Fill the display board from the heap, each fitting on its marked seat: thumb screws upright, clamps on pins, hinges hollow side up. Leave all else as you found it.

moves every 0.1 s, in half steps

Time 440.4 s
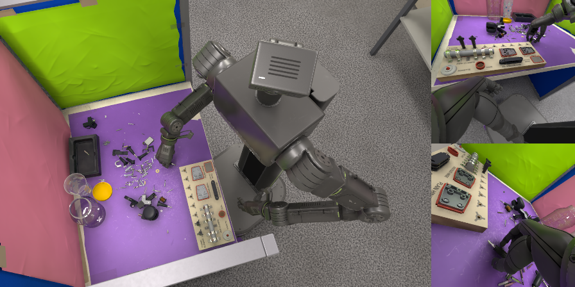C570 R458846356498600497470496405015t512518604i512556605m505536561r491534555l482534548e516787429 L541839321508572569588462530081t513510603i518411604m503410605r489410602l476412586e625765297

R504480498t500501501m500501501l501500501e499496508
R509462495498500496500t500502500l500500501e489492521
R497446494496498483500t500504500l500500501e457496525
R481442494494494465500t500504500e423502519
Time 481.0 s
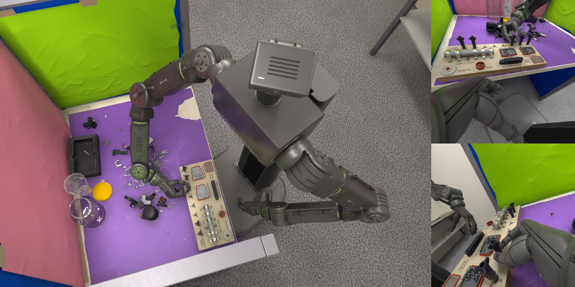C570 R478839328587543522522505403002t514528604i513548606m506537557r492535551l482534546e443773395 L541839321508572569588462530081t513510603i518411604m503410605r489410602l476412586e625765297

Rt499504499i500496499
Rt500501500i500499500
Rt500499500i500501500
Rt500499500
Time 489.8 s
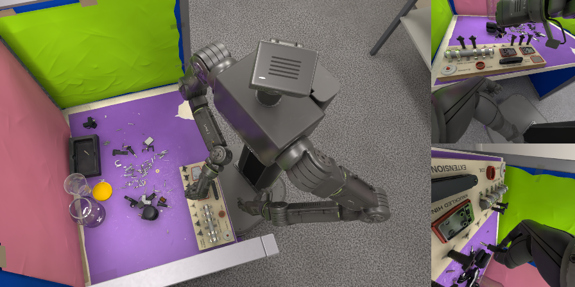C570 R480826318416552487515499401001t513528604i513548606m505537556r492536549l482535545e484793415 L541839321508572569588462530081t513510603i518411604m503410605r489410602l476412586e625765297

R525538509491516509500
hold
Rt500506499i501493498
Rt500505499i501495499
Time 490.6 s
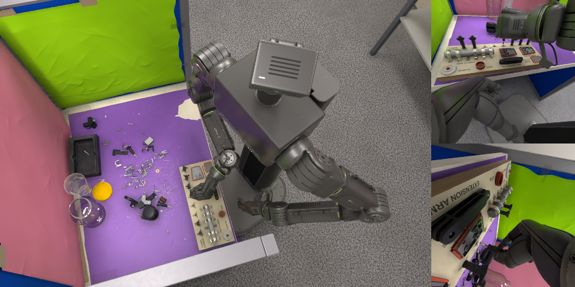C570 R484830319413548491508495400002t513528605i513548606m505537556r492535550l482534545e490794414 L541839321508572569588462530081t513510603i518411604m503410605r489410602l476412586e624764297

hold
R498502502
hold
hold
R498500502
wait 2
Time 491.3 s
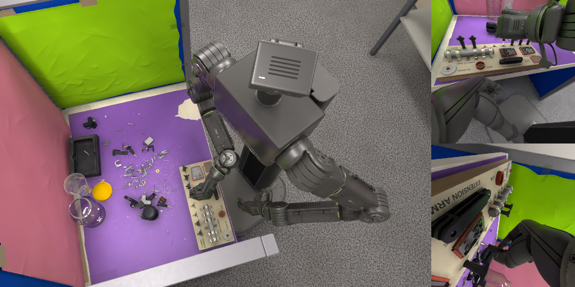C570 R483831319413548491508495400002t513528605i513548606m505537557r492535550l482534546e490794414 L541839321508572569588462530081t513510603i518411604m503410605r489410602l476412586e624764297

hold
R498500502504502498500
R498502500506502499500
R498502500508502499500
R498502500508500501500
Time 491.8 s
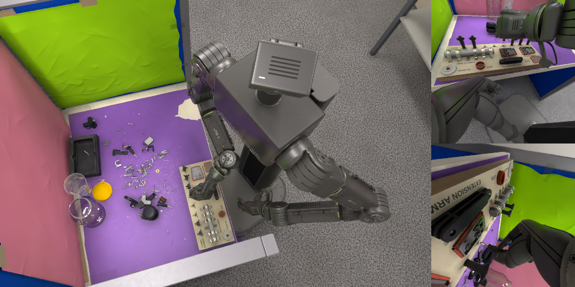C570 R483831319413549493507498400002t513528605i513548606m505537557r492535550l482534546e490794413 L541839321508572569588462530081t513510603i518411604m503410605r489410602l476412586e624764297

R498504500506500501500
R500504502
R500506502
R500506502
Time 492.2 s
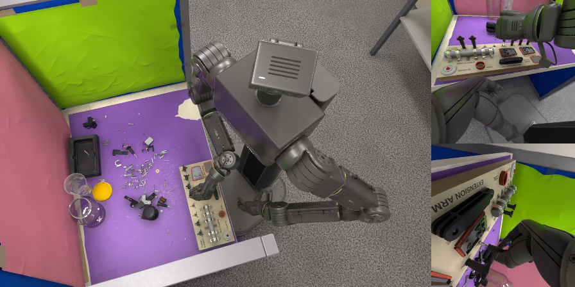C570 R483832319413549494507500400002t513528605i513548606m505537557r492535550l482534546e490794413 L541839321508572569588462530081t513510603i518411604m503410605r489410602l476412586e624764297

R500506500
R500506500
R500508500
R498510502
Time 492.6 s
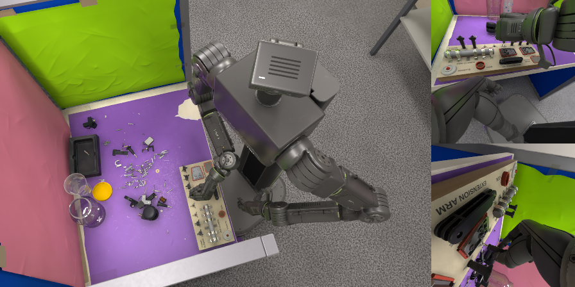C570 R483833319413549494507500400002t513528605i513548606m505537557r492535550l482534546e490794413 L541839321508572569588462530081t513510603i518411604m503410605r489410602l476412586e624764297

R498512502
R498512502
R500512500
R500512500
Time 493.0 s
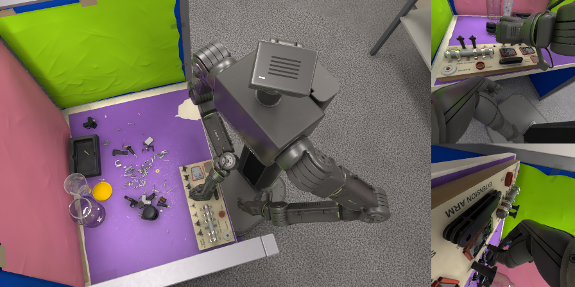C570 R483835319413549494507500400002t513528605i513548606m505537557r492535550l482534546e490794412 L541839321508572569588462530081t513510603i518411604m503410605r489410602l476412586e624764297

R500512500
R500512502
hold
hold
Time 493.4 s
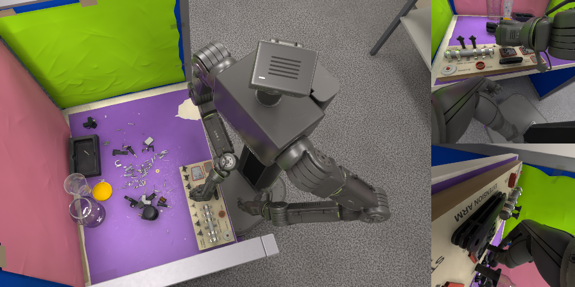C570 R483836319413549494507500400002t513528605i513548606m505537557r492535550l482534546e491794412 L541839321508572569588462530081t513510603i518411604m503410605r489410602l476412586e624764297

hold
hold
Rt499504499i500496499
Rt500501500i500499500
Rt500499500i500501500
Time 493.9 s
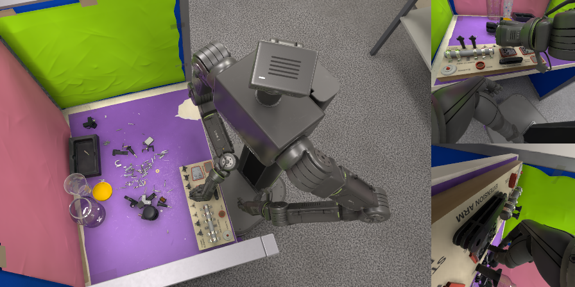C570 R483837319413549494507500400002t513528605i513549606m505537557r492535550l482534546e491794412 L541839321508572569588462530081t513510603i518411604m503410605r489410602l476412586e624764297

Rt500498500i500501500
Rt500498500i500502500
Rt501497500i500503500
Rt500494500i499508499m500500501r500500501l500500501
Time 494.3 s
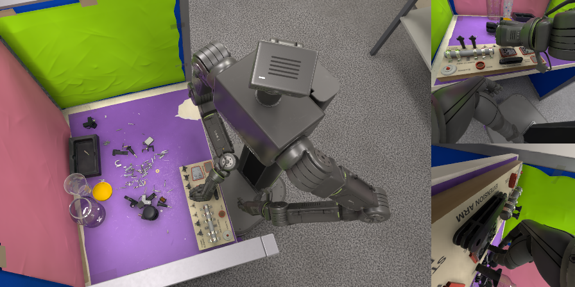C570 R483837319413549494507500400006t513525605i513551606m505537557r492535550l482534546e491794412 L541839321508572569588462530081t513510603i518411604m503410605r489410602l476412586e624764297

Rt500490500i500512499m500499503r500499502
Rt499492500m500500504r500498503l500500501
Rt500496500i500506500m500500504l500500501
Rt500499500r500500503l501499503
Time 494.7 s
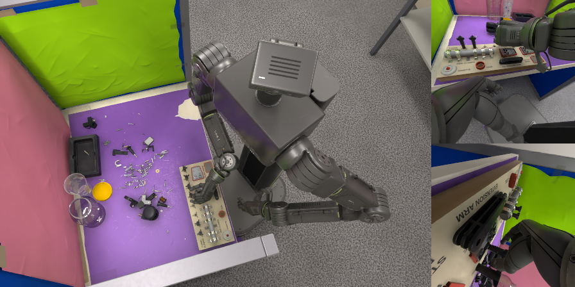C570 R483837319413549494507500400020t513517605i513562605m505536560r492533553l482534547e491794412 L541839321508572569588462530081t513510603i518411604m503410605r489410602l476412586e624764297

Rm500500502
Rr500501502l501499503
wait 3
Ri500499500
hold
R504498500
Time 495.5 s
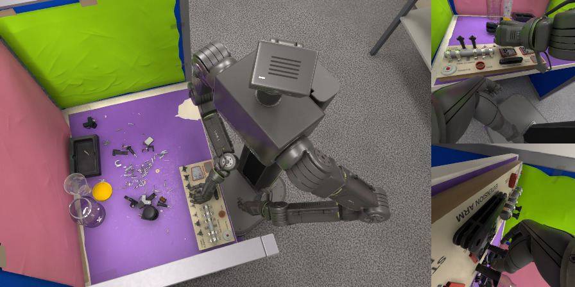C570 R483837319413549494507500400020t513517605i513562605m505536562r492534555l483532550e491794412 L541839321508572569588462530081t513510603i518411604m503410605r489410602l476412586e624764297

R520492502
R532480504500500498500
R531458512503502488500e536498522
R514440522505506474500e530492538
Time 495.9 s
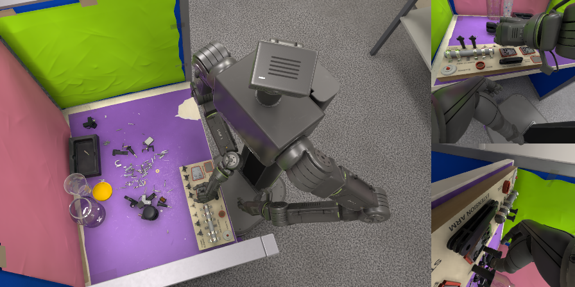C570 R487833320415552495507501400020t513517605i513562605m505536562r492534555l483532550e493795413 L541839321508572569588462530081t513510603i518411604m503410605r489410602l476412586e624765297

R481432538510510453500
R451440555512512435500e491480561
R430458568515514425500e468474567
R421476575513514423500e446468566
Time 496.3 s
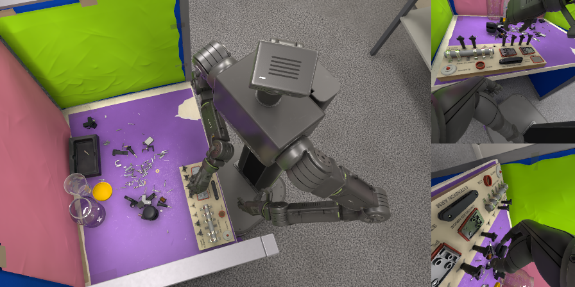C570 R481826329436577504501507400020t513517605i513562605m505536562r492534555l483532550e493792421 L541839321508572569588462530081t513510603i518411604m503410605r489410602l476412586e624765297

R421492573512512431500e428464560
R430504566511510439500
R441512555510508451500
R455514543506506462500
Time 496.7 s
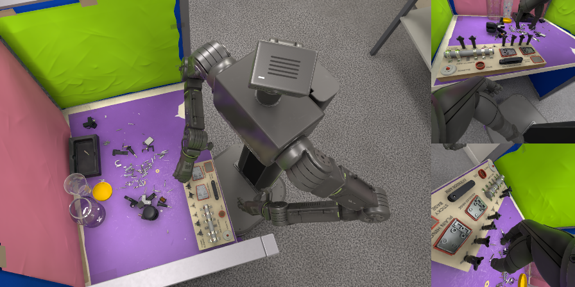C570 R471827339464592512499512401020t513517605i513562605m505536562r492534555l483532550e482786430 L541839321508572569588462530081t513510603i518411604m503410605r489410602l476412586e625765297

R470510529
R484506514
hold
hold
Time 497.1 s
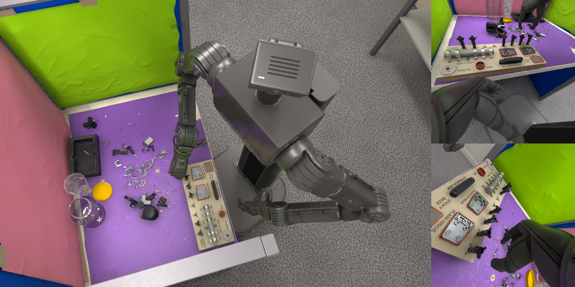C570 R469828342470595513498513401020t513517605i513562605m505536562r492534555l483532550e478783433 L541839321508572569588462530081t513510603i518411604m503410605r489410602l476412586e625765297

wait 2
R496500502
R483504506504500498500e504502498
R460510511506500497500e512504497
R435516523511500493500e524508499
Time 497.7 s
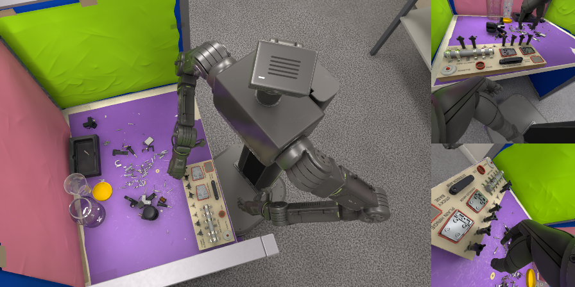C570 R466829342471595515498515401020t513517605i513562605m505536562r492534555l483532550e478784433 L541839321508572569588462530081t513510603i518411604m503410605r489410602l476412586e625765297

R411520538511500491500e534510498
R393522556512502487500e544512499
R384522575506502485500e552512502
R386520593502504484500e556510503
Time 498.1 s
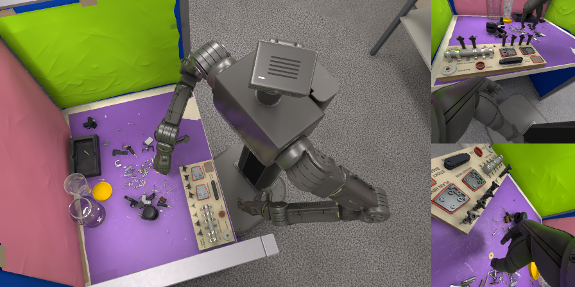C570 R452832349477595520499520402020t513517605i513562605m505536562r492534555l483532550e484785433 L541839321508572569588462530081t513510603i518411604m503410605r489410602l476412586e625765297

R395516606496504485500e556506507
R409510608491506489500e554504506
R428506600489506493500e546502505
R450502579490506497500e536502504
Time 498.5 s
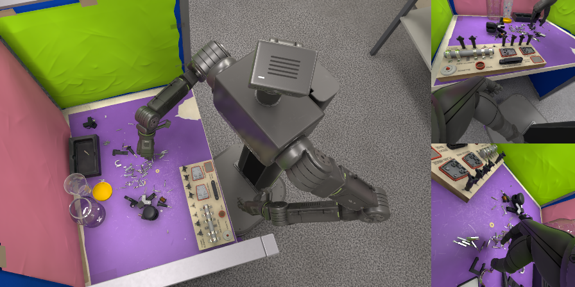C570 R437834365485597517498517401020t513517605i513562605m505536562r492534555l483532550e492786434 L541839321508572569588462530081t513510603i518411604m503410605r489410602l476412586e625765297

R472502553494504499500e524500503
R487500527496502500500e512500501
R495500511
hold
